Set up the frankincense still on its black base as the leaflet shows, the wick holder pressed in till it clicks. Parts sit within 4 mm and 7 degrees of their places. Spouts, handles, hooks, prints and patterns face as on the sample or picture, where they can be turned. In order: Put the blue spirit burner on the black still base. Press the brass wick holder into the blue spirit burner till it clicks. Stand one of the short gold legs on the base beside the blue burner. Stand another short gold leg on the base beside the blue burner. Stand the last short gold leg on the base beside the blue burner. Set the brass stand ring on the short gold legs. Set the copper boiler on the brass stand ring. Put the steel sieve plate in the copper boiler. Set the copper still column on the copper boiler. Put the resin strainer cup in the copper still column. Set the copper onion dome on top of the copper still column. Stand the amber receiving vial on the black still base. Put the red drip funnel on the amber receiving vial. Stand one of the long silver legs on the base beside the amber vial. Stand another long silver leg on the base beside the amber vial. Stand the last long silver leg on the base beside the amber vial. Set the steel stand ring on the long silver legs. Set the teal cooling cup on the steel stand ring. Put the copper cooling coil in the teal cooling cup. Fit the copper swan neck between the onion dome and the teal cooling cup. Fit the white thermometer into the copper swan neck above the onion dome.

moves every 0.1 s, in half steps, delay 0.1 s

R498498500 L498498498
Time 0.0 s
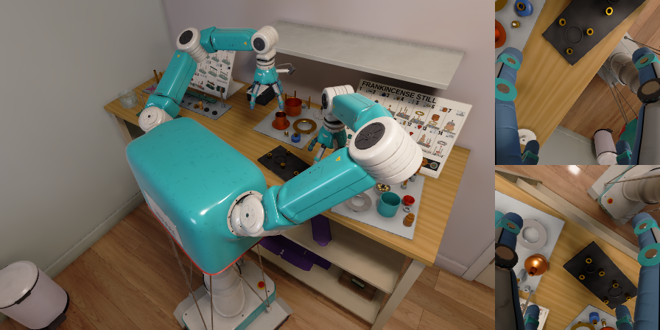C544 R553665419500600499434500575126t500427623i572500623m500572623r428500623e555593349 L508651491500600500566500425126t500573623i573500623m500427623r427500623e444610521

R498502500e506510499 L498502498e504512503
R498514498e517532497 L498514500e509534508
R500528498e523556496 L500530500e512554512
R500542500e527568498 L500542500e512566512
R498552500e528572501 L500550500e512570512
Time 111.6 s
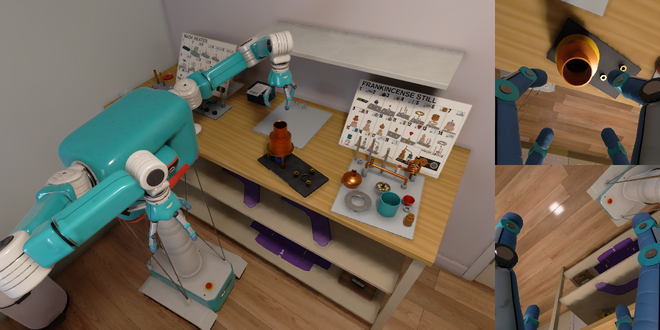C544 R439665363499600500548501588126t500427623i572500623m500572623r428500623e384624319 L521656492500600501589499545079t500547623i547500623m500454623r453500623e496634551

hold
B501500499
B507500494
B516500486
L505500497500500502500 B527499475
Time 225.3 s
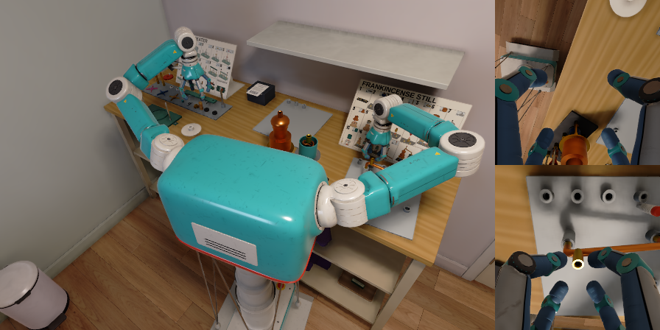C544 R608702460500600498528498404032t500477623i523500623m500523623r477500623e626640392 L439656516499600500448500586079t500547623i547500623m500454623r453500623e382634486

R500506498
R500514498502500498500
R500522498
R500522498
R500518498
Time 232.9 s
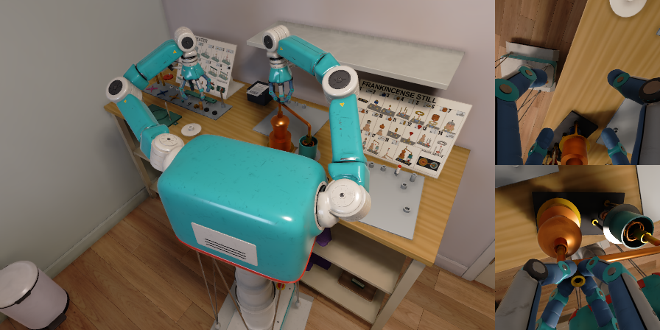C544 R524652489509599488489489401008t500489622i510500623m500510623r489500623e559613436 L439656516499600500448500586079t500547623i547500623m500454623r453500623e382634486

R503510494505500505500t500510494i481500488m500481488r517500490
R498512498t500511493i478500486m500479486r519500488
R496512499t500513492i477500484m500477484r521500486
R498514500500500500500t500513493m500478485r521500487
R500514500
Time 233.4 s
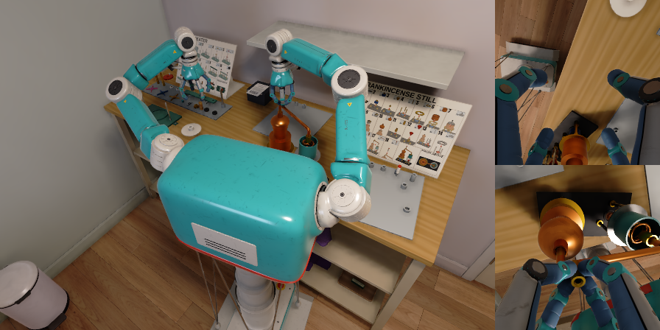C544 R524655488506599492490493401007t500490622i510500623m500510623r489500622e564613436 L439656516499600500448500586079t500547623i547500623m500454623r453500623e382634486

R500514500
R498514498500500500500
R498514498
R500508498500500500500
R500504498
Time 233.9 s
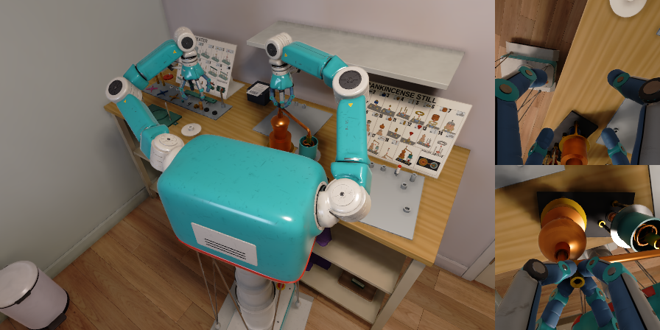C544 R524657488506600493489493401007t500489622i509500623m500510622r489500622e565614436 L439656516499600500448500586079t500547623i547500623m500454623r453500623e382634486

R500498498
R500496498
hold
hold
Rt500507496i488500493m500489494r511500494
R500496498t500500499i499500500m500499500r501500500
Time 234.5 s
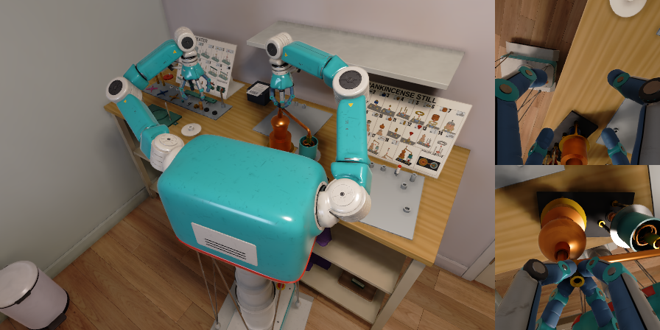C544 R524657488506600493489493401007t500489622i509500623m500510622r489500622e565614436 L439656516499600500448500586079t500547623i547500623m500454623r453500623e382634486

Rt500498500i501500500m500501500r499500500
Rt500497500i502500500m500502500r497500500
Rt500497500i503500499m500503499r497500499
R500496500t500494500i508500499m500508499r494500499
R500484500m500507500r494500500
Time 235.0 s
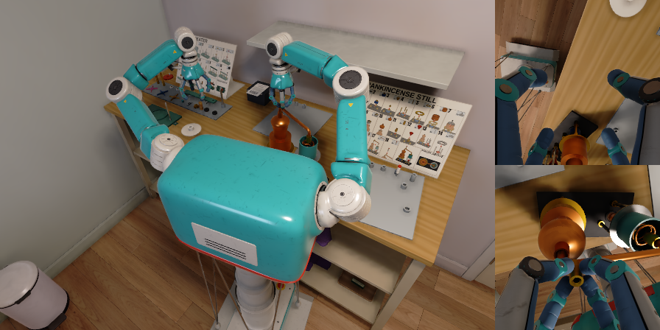C544 R524657488506600492490493401014t500485622i512500623m500513623r486500622e565614436 L439656516499600500448500586079t500547623i547500623m500454623r453500623e382634486

R500470498t500496501
R507456495m500503501
R518446491
R541452487502500500500
R560468482
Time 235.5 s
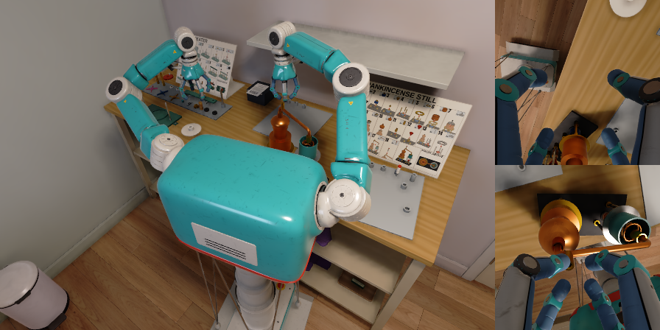C544 R527647487506600493490493401025t500480623i519500623m500519623r481500623e564611434 L439656516499600500448500586079t500547623i547500623m500454623r453500623e382634486

R577492478502500502500
R585510478
R589528476
R589540474502500500500
R589548474
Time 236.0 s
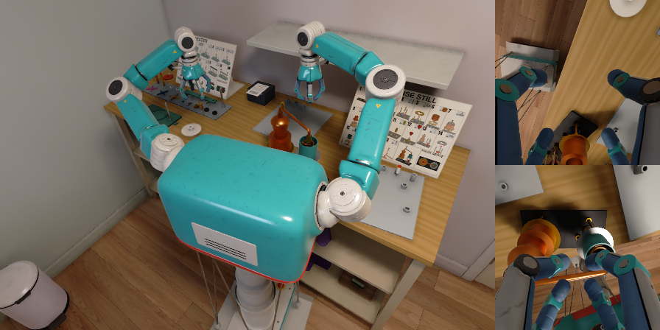C544 R549649482505600494490495401025t500480623i519500623m500519623r480500623e584610427 L439656516499600500448500586079t500547623i547500623m500454623r453500623e382634486

R587552476500500502500
R585556478500500502500e567526461
R583558479502500500500
R581558477502500500500
R581558477502500502500
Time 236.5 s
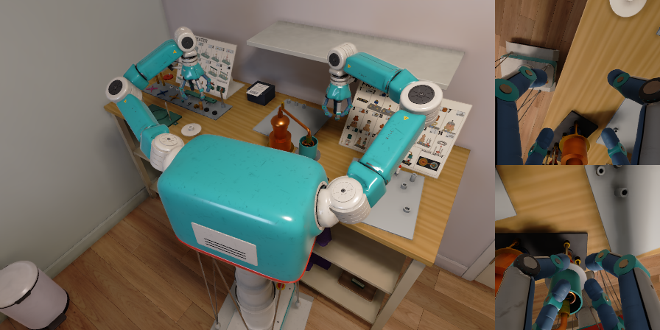C544 R573665475503600495490496401025t500480623i519500623m500519623r480500623e604617416 L439656516499600500448500586079t500547623i547500623m500454623r453500623e382634486

R583560479
R581562479502500500500
R579562479
R581560477502500500500
R581558477
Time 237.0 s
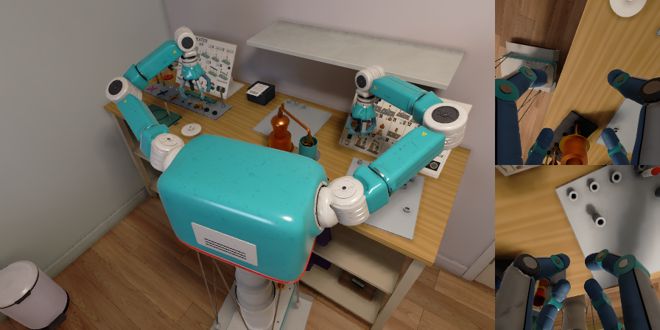C544 R595683469502600497490497401025t500480623i519500623m500519623r480500623e618627405 L439656516499600500448500586079t500547623i547500623m500454623r453500623e382634486

R583560477502500502500
R583558477
R585558478502500500500e520524467
R585556480e515520470
R581554479502500500500
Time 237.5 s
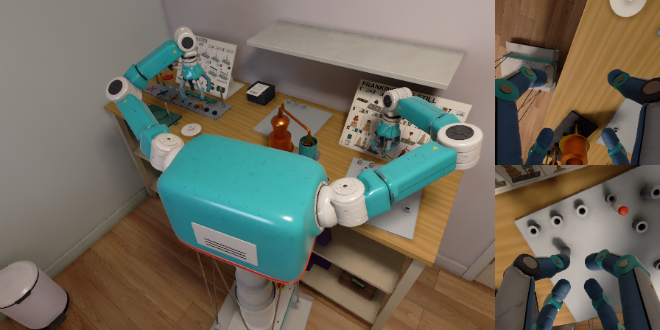C544 R619700463501600498490498401025t500480623i519500623m500519623r480500623e625635394 L439656516499600500448500586079t500547623i547500623m500454623r453500623e382634486

R572550480
R561542484502500500500
R542528489
R526516492
R513506496
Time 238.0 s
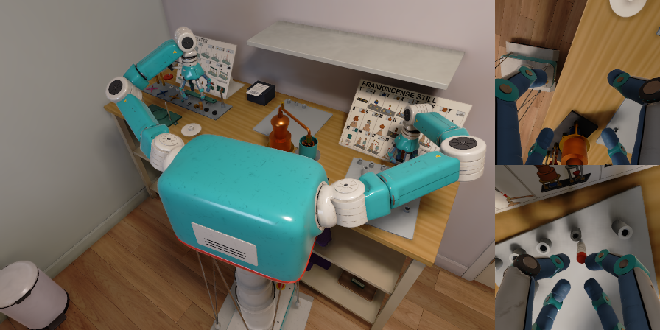C544 R635712459500600499490499401025t500480623i519500623m500519623r480500623e627641390 L439656516499600500448500586079t500547623i547500623m500454623r453500623e382634486

hold
hold
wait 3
R498496500
hold
hold
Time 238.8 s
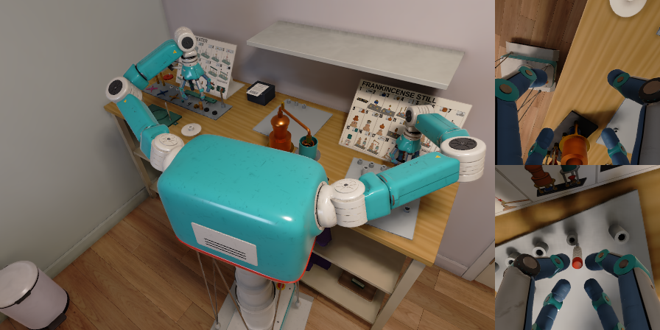C544 R636712459500600499490499401025t500480623i519500623m500519623r480500623e628642390 L439656516499600500448500586079t500547623i547500623m500454623r453500623e382634486

hold
R498506498
R498518498500502500500
R498524498
R498524498
R498520498
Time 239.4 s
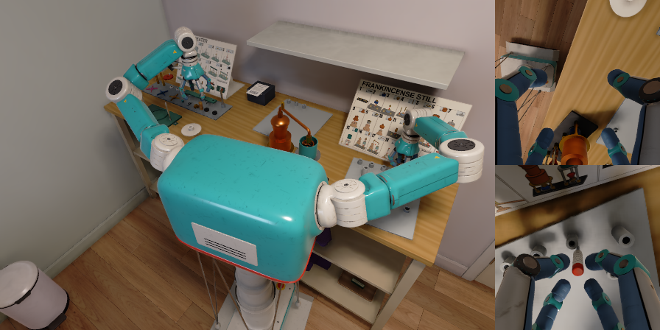C544 R636716459500600499489499401025t500480623i519500623m500519623r480500623e628644390 L439656516499600500448500586079t500547623i547500623m500454623r453500623e382634486

R500512498
R500504500
hold
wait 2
Rt500505500i496500501m500495500r504500501
hold
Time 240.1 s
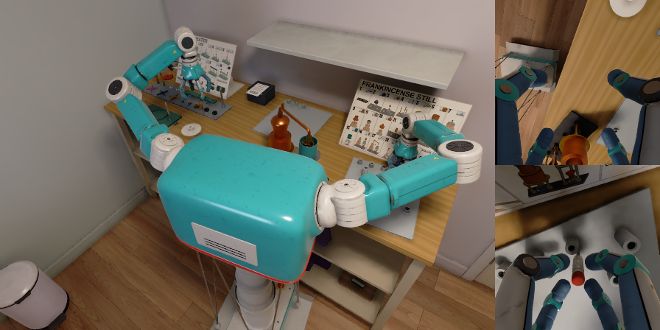C544 R636719459500600499489499401025t500480623i519500623m500519623r480500623e628645391 L439656516499600500448500586079t500547623i547500623m500454623r453500623e382634486

Rt500506500i496500500m500495500r504500500
Rt500506500i494500500m500495500r506500500
Rt500505500i494500500m500495500r506500500
Rt500505500m500495500
Rt500506500i494500500m500494500r506500500
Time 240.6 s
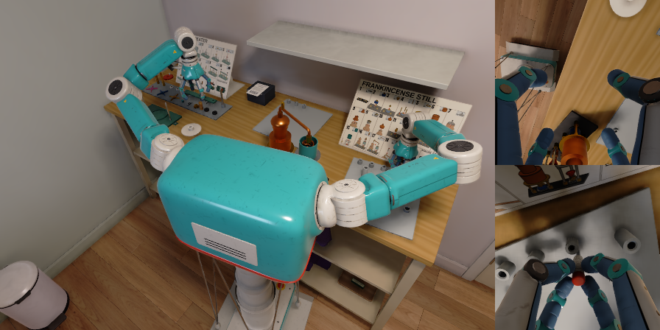C544 R636719459500600499489499401011t500489623i514500624m500513624r486500624e628645391 L439656516499600500448500586079t500547623i547500623m500454623r453500623e382634486

Rt500501499i498500499m500499499r506500499
Rt500500499r507500499
Rt500507496i491500495m500490495r508500496
Rt500512494i484500491m500483491r513500491
Rt500513493i480500489m500481490r515500490
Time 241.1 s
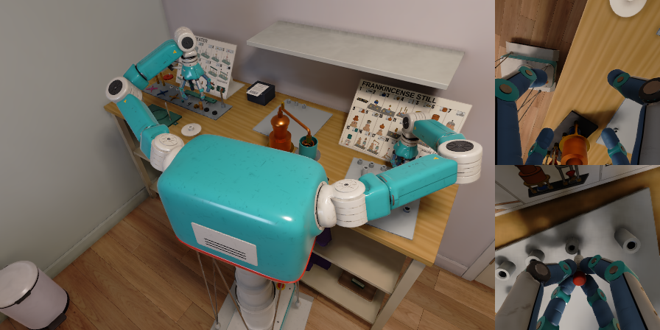C544 R636719459500600499489499401009t500490624i512500624m500512624r491500624e628645391 L439656516499600500448500586079t500547623i547500623m500454623r453500623e382634486

R498492498t500510495i484500491m500485492r512500492
R498484498m500485492
R498468500t500510495m501484492r512500493
R494452501i483500491m501484491
R479438503t500511494m501483491r513500492
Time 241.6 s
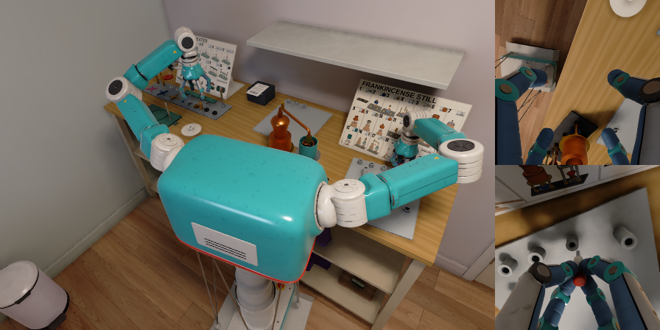C544 R635716459500600499489499401006t500491623i511500624m500511624r491500623e628644390 L439656516499600500448500586079t500547623i547500623m500454623r453500623e382634486

R460426508m501483491
R443422511i482500490m501483490r514500492
R431424515m501482490
R424430518t500512493i481500489m501482489r514500491
R418432519m501482489r515500491e482462525
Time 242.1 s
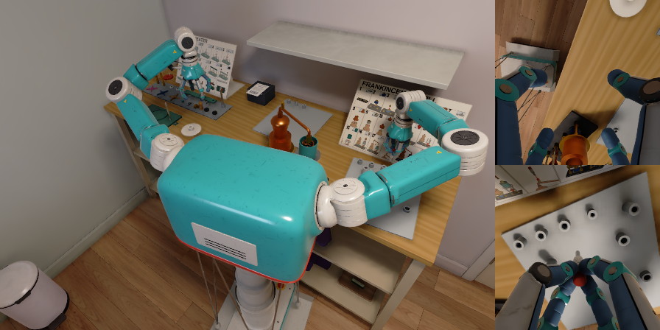C544 R624698462501600499489499401006t500491623i511500624m500511624r491500623e626636391 L439656516499600500448500586079t500547623i547500623m500454623r453500623e382634486

R416434518m501481489
R416436518i480500488m501481489
R416440518m501481489
R414440520t500513493m501481489r516500490
R414440520m502480489
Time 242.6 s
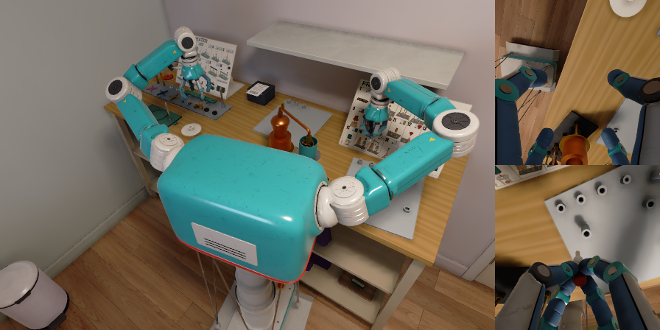C544 R601680468501600499489499401006t500492623i511500624m500511624r491500623e620627399 L439656516499600500448500586079t500547623i547500623m500454623r453500623e382634486

R413440522i479500487m502480488
R413440522m502480488r517500490
R413440522t501513492m502480488
R413440522t501513492m502480488
R413442522t501513492m502480488
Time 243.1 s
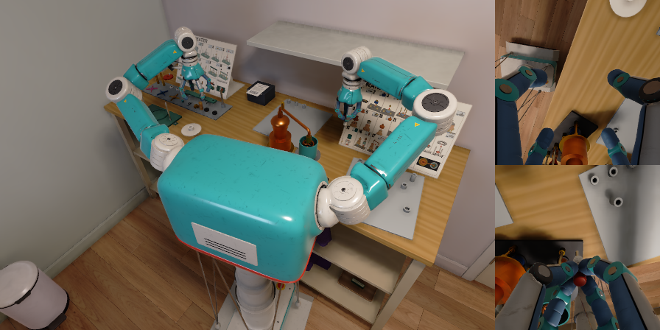C544 R577664475501600499489499401006t500492623i511500624m500511624r492500623e610619411 L439656516499600500448500586079t500547623i547500623m500454623r453500623e382634486

R413442522m502480488
R413442522m502480488e431466539
R413444524t501513493m502480488e425466536
R411446524t501513493m502480488
R409454521t501513493m502480488
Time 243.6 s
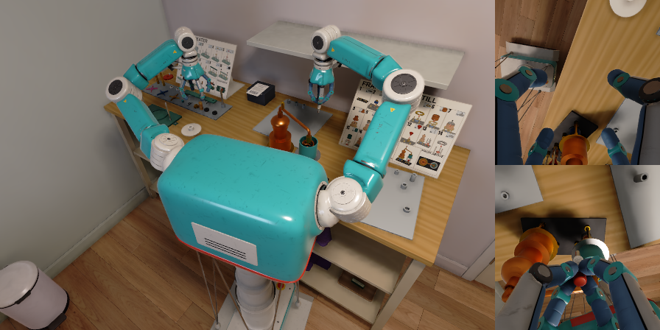C544 R553649482500600499489499401006t500492623i511500624m500511624r492500623e591610423 L439656516499600500448500586079t500547623i547500623m500454623r453500623e382634486

R407460521t501513492m503480487
R412470520t501513492m503480488
R423484513t501513492i479501487m503480488r516501490
R442494509t501513492i479501487m503480488r516501490
R463498506t501513492i479501487m503480488r516501490
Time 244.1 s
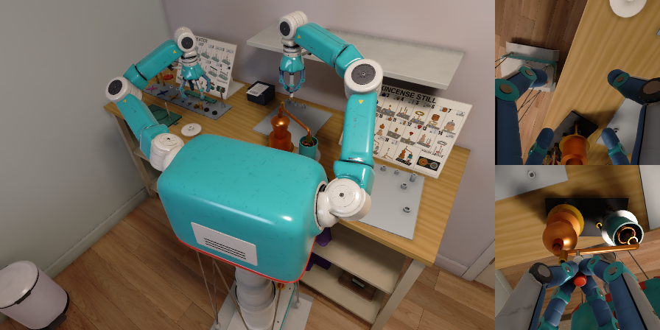C544 R530640488500600499489499401006t500492623i511500624m500511624r492500623e569607431 L439656516499600500448500586079t500547623i547500623m500454623r453500623e382634486

R479498503t501513493i479501487m503480488r516501490
Rt501513493i479501487m503480488r516501490
R498498498t501513493i479501487m503480488r516501490
Rt501513492i479501487m503480488r516501490
Rt501513492i479501487m503480488r516501490
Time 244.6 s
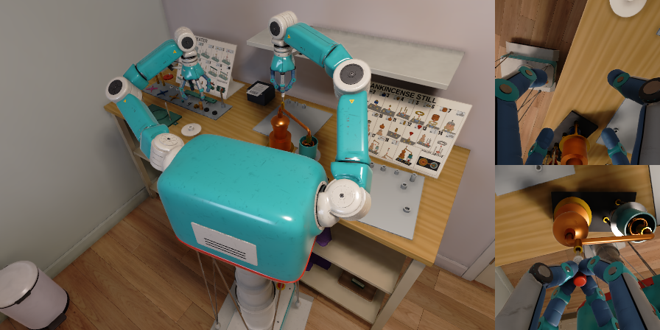C544 R524640489500600499489499401006t500492624i511500624m500511624r492500623e564607432 L439656516499600500448500586079t500547623i547500623m500454623r453500623e382634486

Rt501513492i479501487m503480488r516501490
R500498498500500498500t501513492i479501487m503480488r516501490
R498500500499500496500t501513493i479501487m503480488
R496502499497500495500t501513493i479501487m503480488
R496506499t501513493i479501487m503480488
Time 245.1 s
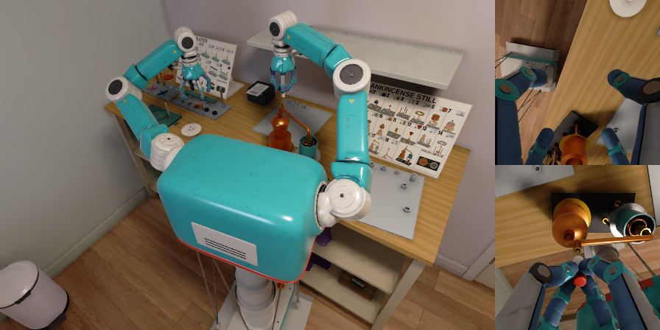C544 R524641489502600499489499401006t500492623i511500624m500511624r492500623e563607433 L439656516499600500448500586079t500547623i547500623m500454623r453500623e382634486

R498508498t501513493i479501487m503480488r515501491
R500508498t501513493i479501487m504480488r515501491
R500508498t501513492i479501487m504480488r515501491
R498508498t501513492i479501487m504480488r515501491
R498510498t501513492i479501487m504480488r515501491
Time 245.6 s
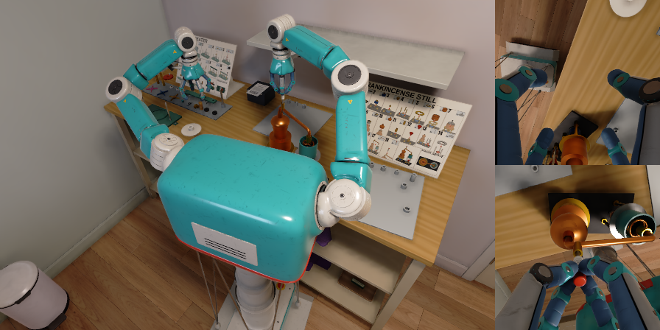C544 R524643489503600498489498401006t500492624i511500624m500511624r492500623e563608433 L439656516499600500448500586079t500547623i547500623m500454623r453500623e382634486

R500512500t501513493i479501487m504480488r515501491
R500512500t501513493i479501487m504480488r515501491
R500514498t501513493i479501487m504480488r515501491
R498514498t501513492i479501487m504480488r515501491
R498512498t501513492i479501487m504480488r515501491
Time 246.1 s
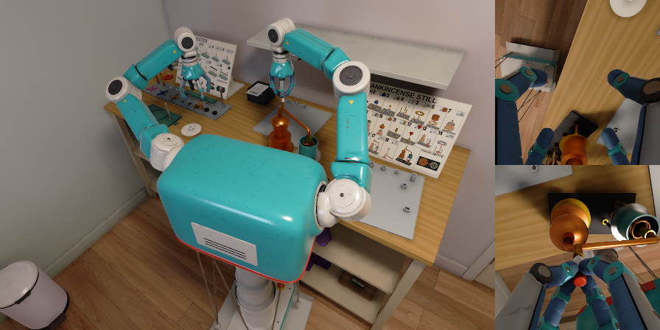C544 R524646489503600498489498401006t500492624i511500624m500511624r492500623e564609434 L439656516499600500448500586079t500547623i547500623m500454623r453500623e382634486

Rt501513492i479501487m504480488r515501491
R500498500t501513493i479501487m504480488r515501491
Rt501513493i479501487m504480488r515501491
Rt501513493i479501487m504480488r515501491
R498498498t501513493i479501487m504480488r514501492
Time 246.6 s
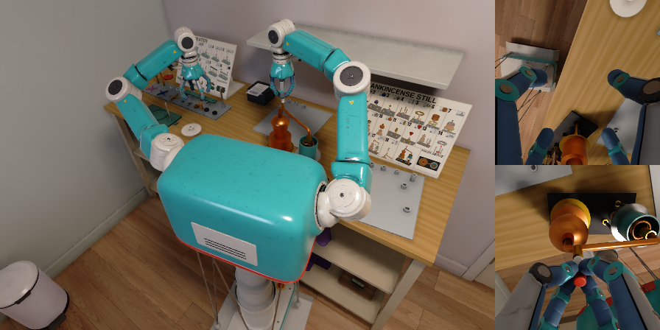C544 R524646489503600498489498401006t500492623i511500624m500511624r492500623e564609434 L439656516499600500448500586079t500547623i547500623m500454623r453500623e382634486

Rt501513493i479501487m504480488r514501492
Rt501513492i479501486m504480487r514501491
Rt501509495i484501491m503485492r510501494
Rt500503499i495500498m501495498r503500499
R498496498t500499500i501500500m500501500r499500500
Rt500498500i502500500m500502500r498500500
Rt500497499i503500499m500503499r497500499
Rt500495499i504500499m500504499r496500499
R500494498t500487499i512500499m500512499r488500500
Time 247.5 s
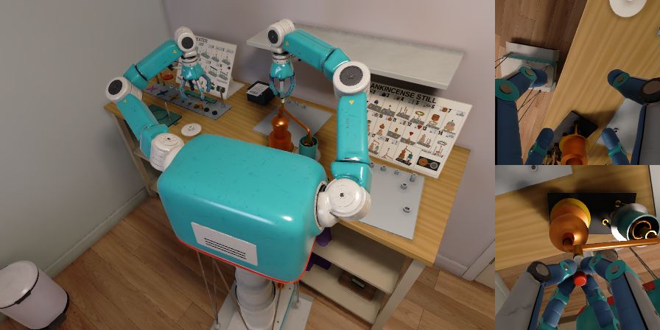C544 R524646489503600498489498401011t500489624i514500624m500513624r489500623e564609434 L439656516499600500448500586079t500547623i547500623m500454623r453500623e382634486

R500484498t500480500i519500500m500519500r480500501
R500470498t500475500i525500500m500525500r474500501
R504456490t500475500i526500500m500526500r473500500
R513448482i518500500m500518500
R532448465
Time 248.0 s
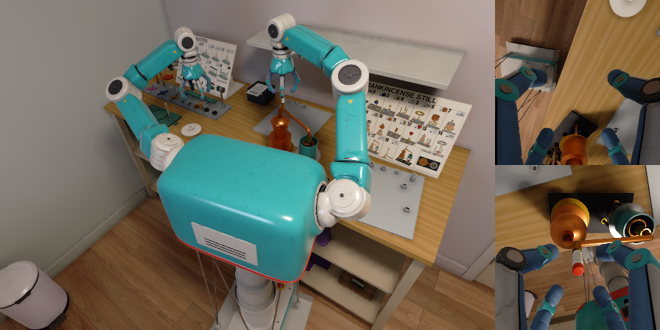C544 R524641488502600498489498401061t500463623i537500624m500536624r465500624e563607433 L439656516499600500448500586079t500547623i547500623m500454623r453500623e382634486

R549458447e560464459
R560478435e580464446
R565494428r499500500
R567508424
R569516426500500502500
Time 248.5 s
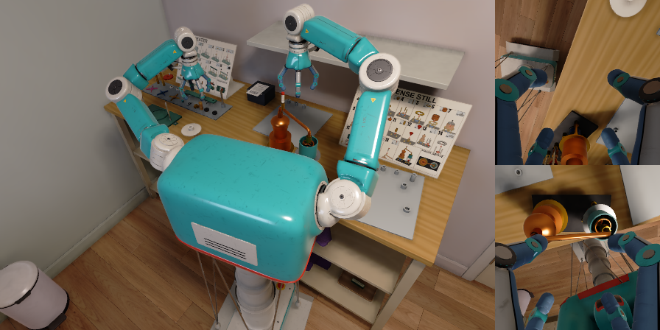C544 R537633474503600498489499401080t500454623i547500624m500546623r454500623e579599421 L439656516499600500448500586079t500547623i547500623m500454623r453500623e382634486

R567520428
R565522426
R565524426500500500500
R567526428
R566526430e562518421
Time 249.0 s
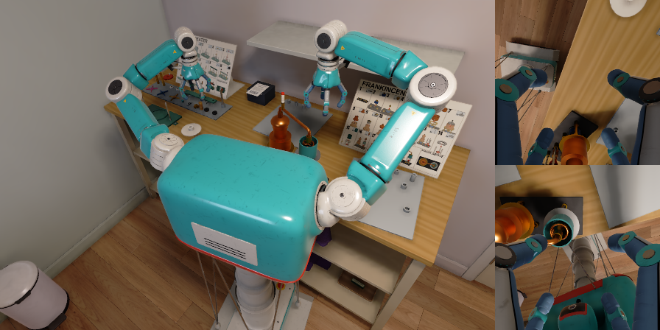C544 R556639454502600499489499401080t500453623i547500624m500546623r454500623e603602404 L439656516499600500448500586079t500547623i547500623m500454623r453500623e382634486

R562524433
R553520440500500500500
R543516448
R530510465
R518506477
